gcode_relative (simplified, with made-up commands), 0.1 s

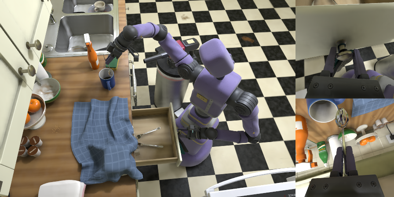R 349 -451 409, 56 -33 -76, 69 69 21, 6. L 264 -24 31, 41 -80 -44, -89 -45 0, 32. Camera 740 98 1155, -41 -31 -86, -64 77 2

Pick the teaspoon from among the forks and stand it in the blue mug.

T1 G91 G1 X1.5 Y-9.4 Z-1.8 A-3.7 B0.7 C-0.3 S0.0
T2 G91 G1 X0.0 Y0.0 Z0.0 A0.0 B0.0 C0.0 S0.2
